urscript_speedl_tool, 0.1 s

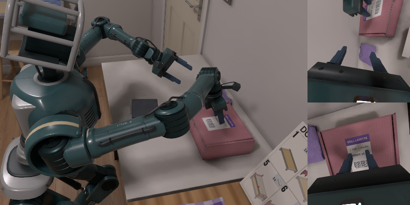R 280 731 859, 33 94 6, 23 -2 -97, 39. L 143 635 1013, 86 50 -8, -50 86 3, 71. Base. Camera 830, 2 61 79, 100 -3 0

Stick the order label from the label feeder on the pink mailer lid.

speedl(in_tool([0.082, 0.002, 0.032, -0.01, 0.20, -0.03]), a=5) # right
rq_move(164) # right
speedl(in_tool([0.000, 0.000, 0.000, 0.00, 0.00, 0.00]), a=5) # left
rq_move(91) # left
set_base([0.000, 0.000, 0.00])
